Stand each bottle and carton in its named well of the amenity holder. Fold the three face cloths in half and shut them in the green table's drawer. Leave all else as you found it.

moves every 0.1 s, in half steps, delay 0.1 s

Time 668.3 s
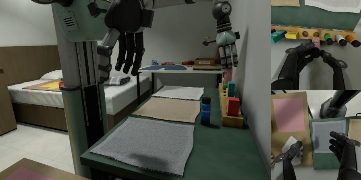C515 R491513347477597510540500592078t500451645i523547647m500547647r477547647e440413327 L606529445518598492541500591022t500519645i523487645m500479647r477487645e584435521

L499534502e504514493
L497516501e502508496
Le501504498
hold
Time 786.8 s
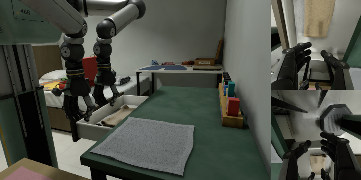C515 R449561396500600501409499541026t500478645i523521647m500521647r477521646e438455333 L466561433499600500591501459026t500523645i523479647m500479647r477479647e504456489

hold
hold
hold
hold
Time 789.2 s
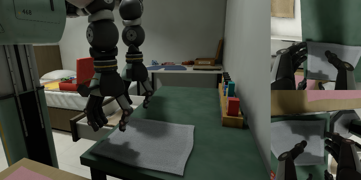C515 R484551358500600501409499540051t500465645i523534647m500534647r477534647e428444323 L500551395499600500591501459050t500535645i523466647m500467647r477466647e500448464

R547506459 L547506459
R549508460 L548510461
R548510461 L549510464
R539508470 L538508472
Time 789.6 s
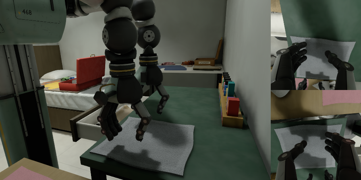C515 R495553348500600501409499541051t500465645i523534647m500534647r477534647e432446326 L511553386498600500591501459051t500535645i523466647m500467647r477466647e494450453

R528504480 L525504481
R513500491 L513502491
hold
hold
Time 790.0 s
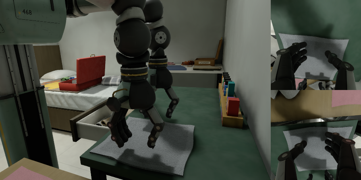C515 R500555344500600501409499540051t500465645i523534647m500534647r477534647e435448330 L517555382499600500591501459051t500535645i523466647m500467647r477466647e489453445

hold
hold
hold
L497498505
R498498504 L498498508
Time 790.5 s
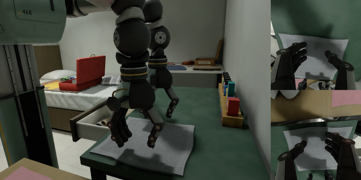C515 R500555344500600501409500541051t500465645i523534647m500534647r477534647e435448330 L516555382499600500591501459051t500535645i523466647m500467647r477466647e489453445

hold
hold
hold
R496504503 L496502503
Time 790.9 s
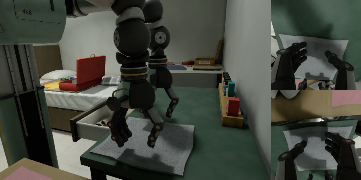C515 R500555344500600501409500540051t500465645i523534647m500534647r477534647e435448330 L517555382499600500591501459051t500535645i523466647m500467647r477466647e490453446

R496510503 L496508503
R496516503 L496516503
R496520503 L497520501502500501500
R496522503 L496522503
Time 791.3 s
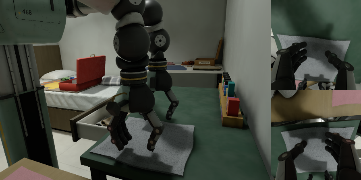C515 R500558344500600501409500541051t500465645i523534647m500534647r477534647e435449330 L516557382499600500591501459051t500535645i523466647m500467647r477466647e489454445

R497520501 L496520503
R497516501 L498516504
R498512504 L498512504
hold
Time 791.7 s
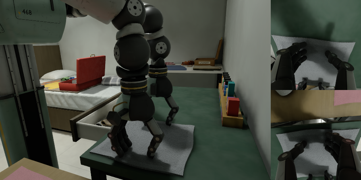C515 R500562344500600501409500541051t500465645i523534647m500534647r477534647e436452331 L516562382498600501591502459051t500535645i523466647m500467647r477466647e487458443

hold
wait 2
R499500502 L497500505
R498502504 L497502505
R498502504 L496504504
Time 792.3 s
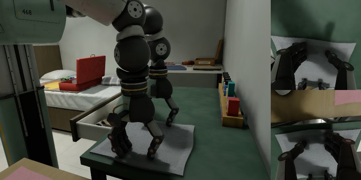C515 R500563344500600501409500540051t500465645i523534647m500534647r477534646e436453331 L516563382498600501591502459051t500535645i523466647m500467647r477466647e487458442

R498502504 L496504503
Rm500501500 L498504504
R498504504t500499500 L498506504m500499500
hold
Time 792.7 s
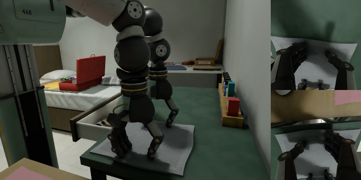C515 R500563344500600501409500541051t500465645i523534647m500534647r477534646e436453331 L516564382498600501591502459051t500535645i523466647m500467647r477466647e486459442

Ri500501500
Rm500501500 Lt500501500
Rr500501501
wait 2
Rt500501500i500499500m500499500r500499500 Lt500499500m500501500r500501500
Rt500505499i500498500m500498500r500497499 L498504504501500503500t500496500i500502500m500502500r500503500
R499502502502502501500t500510498i500495499m500495499r500495499 Lt500491498i500505499m500505499r500505499
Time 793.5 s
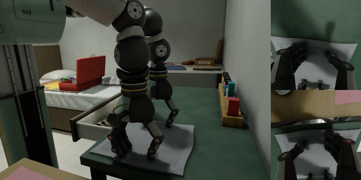C515 R500563344500600501409499540051t500465645i523534646m500534646r477533647e436453332 L516564382498600501591502459051t500535645i523466647m500466647r477466647e486459442

Rt500515497i500492499m500492499r500492499 Lt500485497i500508499m500508499r500508499
R499504502500500500500t500515497i500491499m500492499r500492499 Lt500484497i500509499m500509499r500508499
Rt500513497i500491499m500492499r500492499 L496504504t500486497i500508499m500508499r500508499
Ri500491499m500493499r500492499 Lt500490498i500508499m500508499r500508499
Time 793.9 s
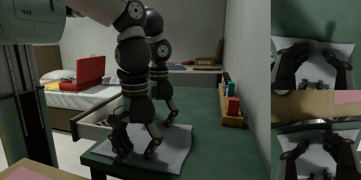C515 R500563345499600502409498541036t500475643i523530646m500529646r477529646e437453332 L516564382497600501591503459037t500526643i523471646m500471646r477471646e485460441

Rt500503500i500493500m500495500r500494500 L498504504t500496499
R502502501t500499501 Lt500500501i500504500m500504500r500504500
Rt500497502i500496500r500498500 L501504503t500502502
R502504501t500497502r500499500 Lt500503502m500501500r500501500
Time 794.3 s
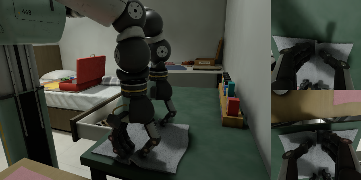C515 R499563345499600502409498541025t500481642i523526646m500524646r477523646e437453332 L516564382497600501591503459024t500519642i523475646m500477646r477476646e485460441

Rt500496502i500497500m500499500 Lt500504502
L501506503i500502500m500501500r500501500
Rt500495502i500499501m500501501r500501501 Lt500505502i500500501m500499501r500500501
Rt500493502i500500501m500502501r500503501 Lt500507502i500499501m500498501r500498501
Rm500502501 Lt500508502m500497501
R502504501t500493501m500502500r500503500 L501506503t500509501i500499500r500498500
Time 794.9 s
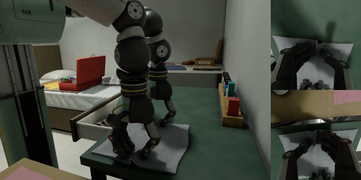C515 R499563345499600502409498541028t500478644i523526647m500524646r477523646e437453332 L516564382497600501591503459026t500521644i523475646m500476646r477476646e485460440

R502502501t500493501i500499500m500502500r500503500 L501504503t500509501r500498500
Rt500493501m500503500r500504500 Lt500509501m500497500
Rt500493501 Lt500508502i500499501r500498501
Rt500499500m500501500r500501500 Lt500503501m500499500r500499500
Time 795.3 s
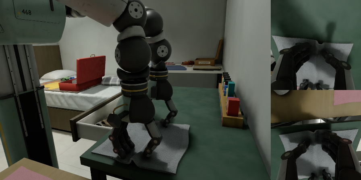C515 R499563345499600502409498541034t500474644i523527647m500525646r477525646e437453332 L516564382497600501591503459033t500526644i523474646m500475646r477474646e485460440

R499504502t500504499i500497499m500498500r500498500 Lt500497500i500502500m500502500r500502500
Rt500510498i500494499m500495500r500495500 Lt500491498i500505499m500505499r500505499
Rt500514496i500491498m500493499r500492499 Lt500487497i500507499m500507499r500507499
Rt500514496m500493498 Lt500487496i500508498m500508498r500507498
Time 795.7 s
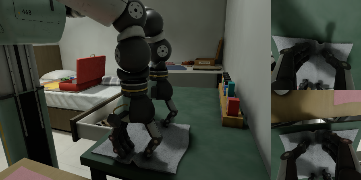C515 R499563345499600502409498541033t500475644i523527647m500525646r477525646e437453332 L516564382497600501591503459032t500525644i523474647m500475646r477475646e485460440

R502502501t500511497i500490498m500493498r500493498 Lt500489497i500509498m500507499r500507498
Ri500491499m500493499r500494499 Lt500492498i500509498m500507499r500507499
R502502501t500505499i500492499r500495499 L501504503
Rt500502500 Lt500497500r500505500
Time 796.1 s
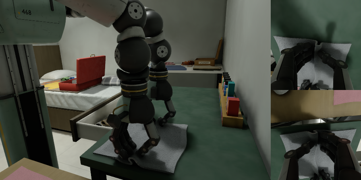C515 R499563345499600502409498541013t500488641i523521645m500519645r477518645e437454332 L516564382497600501591503459014t500513641i523479645m500481645r477481645e485460440

R502504501t500499501i500495499m500498500r500498500 Lt500500501i500505500
Rt500498502i500496500 L503506504
Lm500504500
Rt500503500i500494499m500496500r500497500 L503504504t500496499i500505499m500507499r500506499
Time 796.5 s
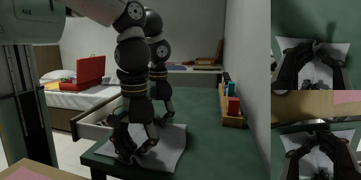C515 R499563345499600502409498541010t500489641i523519645m500517645r477516645e437454332 L516564382497600501591503459011t500511641i523482645m500482645r477483645e485460440

Rt500505498i500493498m500495499r500495499 Lt500495499i500506499
Rt500506498i500492498m500494499r500495499 L503506504t500494499i500506499m500507499r500506499
R503502499t500506498r500495499 Lt500495499i500506499m500507499r500505499
Ri500493499m500494499 Lt500495499i500506499m500508499r500505499
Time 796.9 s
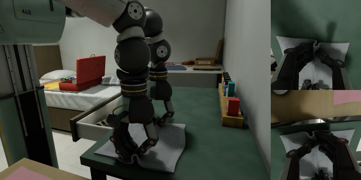C515 R499563345499600502409498541006t500491641i523516645m500515645r477513645e437454332 L515564382497600501591504459006t500508641i523485645m500484645r477486645e485460440

Rt500504499r500496500 L504504502t500495498i500506499m500508498r500505499
R503504499t500504499i500495499m500493499 Li500506499m500509498r500505499
Ri500495499 Lt500495498r500505499
Rt500505498i500494499m500492498r500496499 Li500504499
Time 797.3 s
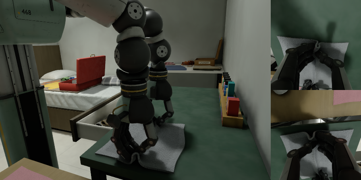C515 R499563345499600502409498541004t500493641i523513645m500515646r477511645e437454332 L516564382497600501591504459003t500506641i523488645m500485646r477489645e485460440

R503504499 Li500504499m500509498r500505499
Rt500505498i500494499r500496499 Lm500510498
Rt500505498m500492498 Lt500494498
Li500503499
R503504499t500506498i500494498 Li500503499r500505498
Rm500491498r500496499 Lm500511497
Lt500493497
R503502499i500494498 L503504504
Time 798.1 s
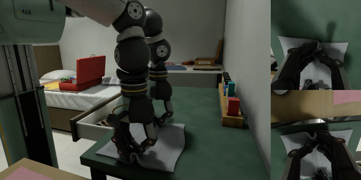C515 R499563345499600502409498541002t500494641i523511646m500514646r477509645e437454332 L516564382497600501591504459003t500506642i523493644m500485647r477490645e485460440

R503498499t500506497 L503500504r500505499
R503492499i500496499m500490497r500496499 L503494504i500502500
R500486500t500506498 L503488504r500505499
R497478501i500498500m500490497 L500480504i500502500m500511497
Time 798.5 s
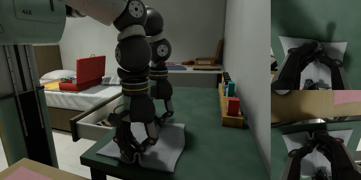C515 R500562345499600502409498541001t500495641i523506644m500514647r477507645e437453332 L516563382497600501591503459002t500506642i523493644m500486647r477492645e485460441

R496472503t500507497 L497472505t500492496i500502499r500504498
R496468503i500498500m500489497r500496499 L496466504i500502499m500511496r500504498
R496466503t500508497 L496466504t500491496m500511496
R499464502498500499500m500489496 L499466506r500504499
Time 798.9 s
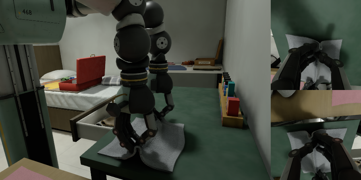C515 R500556345499600502409499541001t500495642i523504644m500513647r477506645e436450330 L516557382497600501591503459002t500506642i523495644m500487647r477493645e487456443

R499466502m500489496 L497466505499500497500
R499464502t500509496i500498500m500488496r500496499 L498464504
R496466503 L497464505i500502500
R497464501499500497500 L496464504m500512496
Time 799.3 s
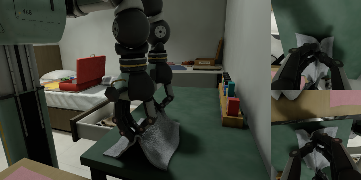C515 R500549345500600501409499541001t500495642i523503644m500514648r477505645e434445329 L516550382499600501591501459002t500506643i523495644m500487647r477494645e490451445

R497464501t500509495i500498499m500487495 L498464504
R496464503500500500500t500510495r500496498 L498466504
R499466502 L498466504
R499466502 L498466504
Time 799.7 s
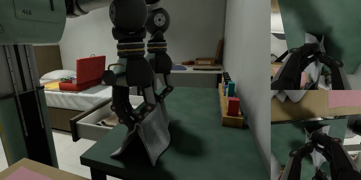C515 R500541345501600501409501541001t500495643i523502644m500513648r477504645e432441327 L516542382499600501591501459002t500507643i523496644m500487648r477494645e491446447

R498464504 L498464504
R496466503 L497466505r500504499e500470500
R499468502 L497468505
R499472502 L498472504
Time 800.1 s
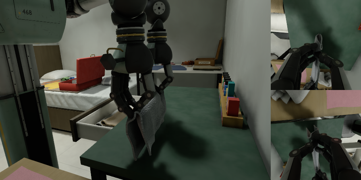C515 R500534345501600501409500541001t500495643i523502644m500514648r477503644e431437326 L516535382499600501591501459002t500507643i523496644m500487648r477494645e491440448

R496476503 L498476504t500490495
R498484504 L498484504
R499492502 L498492504
hold
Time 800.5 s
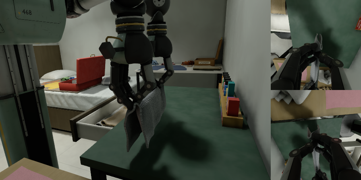C515 R500530345501600501409500541001t500495643i523502644m500514648r477503644e431435326 L516531382499600501591502459002t500507643i523496644m500487648r477494645e491437448

hold
hold
hold
hold
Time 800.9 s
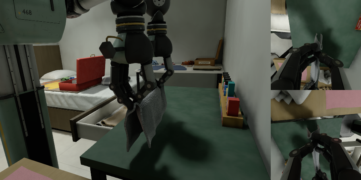C515 R500530344501600501409500541001t500495643i523502644m500514648r477503644e431434326 L516531382499600501591502459002t500507643i523496644m500487648r477494645e491437448

hold
hold
hold
hold
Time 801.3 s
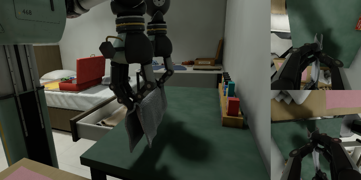C515 R500530344501600501409500541001t500495643i523502644m500514648r477503644e431434326 L516531382499600501591502459002t500507643i523496644m500487648r477494645e491437448

hold
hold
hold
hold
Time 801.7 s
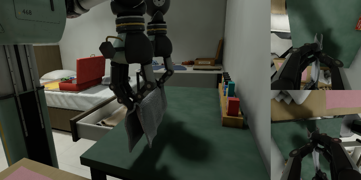C515 R500530344501600501409500541001t500495643i523502644m500514648r477503644e431434326 L516531382499600501591502459002t500507643i523496644m500487648r477494645e491437448

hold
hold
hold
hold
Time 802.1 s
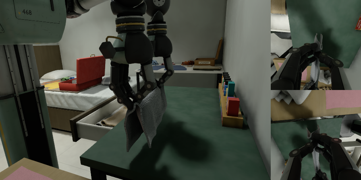C515 R500530344501600501409500541001t500495643i523502644m500514648r477503644e431434326 L516531382499600501591502459002t500507643i523496644m500487648r477494645e491437448

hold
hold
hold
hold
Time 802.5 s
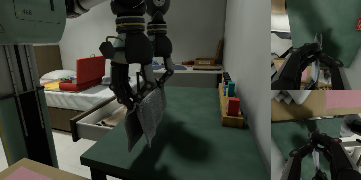C515 R500530344501600501409500541001t500495643i523502644m500514648r477503644e431434326 L516531382499600501591502459002t500507643i523496644m500487648r477494645e491437448

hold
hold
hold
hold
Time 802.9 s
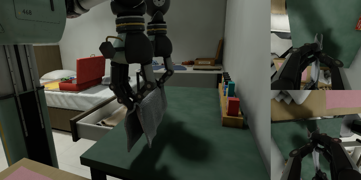C515 R500530344501600501409500541001t500495643i523502644m500514648r477503644e431434326 L516531382499600501591502459002t500507643i523496644m500487648r477494645e491437448

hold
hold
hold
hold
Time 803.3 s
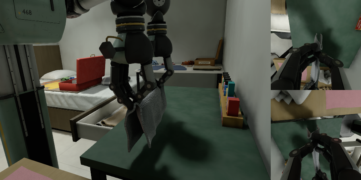C515 R500530344501600501409500541001t500495643i523502644m500514648r477503644e431434326 L516531382499600501591502459002t500507643i523496644m500487648r477494645e491437448

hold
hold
R496498512 L497498514
R496498522 L495498524498500499500
R494498535 L493498537
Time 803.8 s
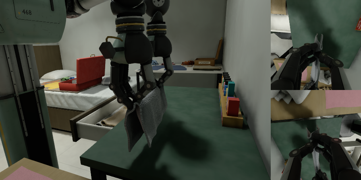C515 R499530346501600501409500541001t500495643i523502644m500514648r477503644e431434326 L516531383499600501591501459002t500507643i523496644m500487648r477494645e492437449

R493496546 L493498546
R491498549e514494516 L494498548
R493498546 L492498547
R493498546e515492519 L490500547
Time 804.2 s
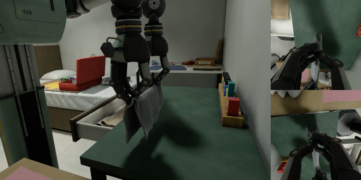C515 R498530355501600501409500541001t500495643i523502644m500514648r477503644e433434328 L515531392499600500591501459002t500507643i523496644m500487648r477494645e497435459

R491500545e516488521 L491500545
R491498545 L493498546
R493498546 L493498546
R493500546 L490500547e510494538
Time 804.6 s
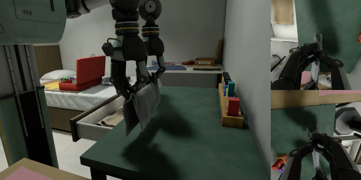C515 R497530365501600501409500541001t500495643i523502644m500514648r477503644e435431331 L513531402499600500591501459002t500507643i523496644m500487648r477494645e501434470

R491498545 L491500545
R491498545 L493498546
R491498545 L491498545e505488536
R492498547 L491498545e501478530
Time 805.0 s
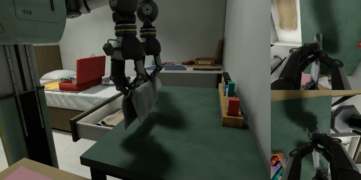C515 R496530374501600501409500541001t500495643i523502644m500514648r477503644e438432334 L512531412499600500591501459002t500507643i523496644m500487648r477494645e503433479

R491500545 L491498545e501484530
R492500543 L491498545
R491498545500498500500e517492529 L491500545
R491498545e517480533 L491500545
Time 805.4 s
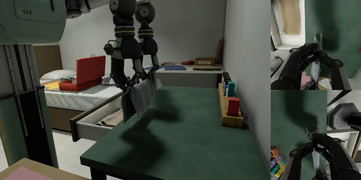C515 R494531384500600501409500541000t500495642i523502644m500514648r477502644e441432339 L511531421499600500591501459001t500507643i523496644m500487648r477495645e503429488

R493498546e516486530 L493498546
R492498543 L491498545
R492500543 L491500545
R492500543 L493500541500498500500
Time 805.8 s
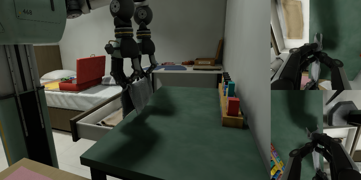C515 R493531394500600500408500540000t500495642i523502644m500514648r477502644e444429345 L509531431499600500591501459001t500507643i523496644m500487648r477495645e503429498

R494498544 L495498542
R494498544 L494498544
R494500544 L494498544
R496500545 L496500545
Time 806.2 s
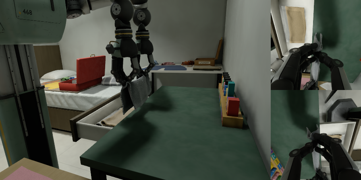C515 R492531404500600500408500540000t500495642i523502644m500514648r477502644e447430350 L508532441499600500591501460001t500507643i523496644m500487648r477495645e503429507

R497498543 L497500543
R497498543 L497500543
R497500543 L496498545e489496535
R497500543 L495498542
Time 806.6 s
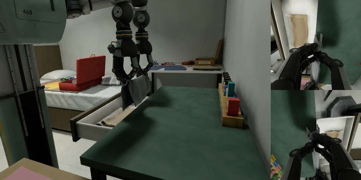C515 R492531414500600500408500540000t500495642i523502644m500514648r477502644e450431357 L508532451499600500591501460001t500507643i523496644m500487648r477495645e501430517

R496498545 L495498542
R495498542 L495500542
R495500542 L497500543
R497500543 L497500543
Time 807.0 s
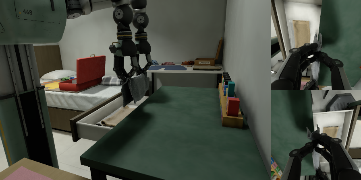C515 R491531424500600501408500540000t500495642i523502644m500514648r477502644e453433365 L508532461499600500591501459001t500506643i523496644m500487648r477495645e498430526

R497500543 L495500542
R496504540 L496502540
R497510538 L497510538
R497520532 L496522531
